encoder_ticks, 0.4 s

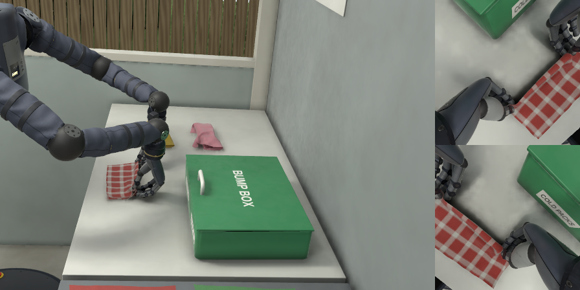R joints 57 16 -74 69 66 -84 38, 494 -40 23, -66 -5 -75, 72 22 -66, 0, tips 16 41 123, 21 56 125, 4 56 124, -12 52 122, -27 54 109. L joints 51 35 -69 82 70 -81 40, 478 155 23, -67 -11 -74, -75 13 65, 0, tips 15 -39 125, 23 -52 126, 3 -51 125, -12 -47 122, -28 -49 110. Torso joints 748. Base. Camera 684 -1540 832, 3 92 -39, 100 0 8
2697,2226,1205,2839,2799,1095,2485,0,16,41,123,21,56,125,4,56,124,-12,52,122,-27,54,109,2633,2450,1267,2986,2847,1132,2501,0,15,-39,125,23,-52,126,3,-51,125,-12,-47,122,-28,-49,110,748,0,0,2048

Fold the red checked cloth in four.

2699,2225,1206,2836,2800,1093,2483,25,15,25,125,21,67,126,4,68,125,-12,66,122,-28,67,109,2635,2449,1268,2983,2848,1130,2498,25,15,-26,125,21,-69,126,4,-68,125,-13,-67,122,-28,-68,110,748,0,0,2048
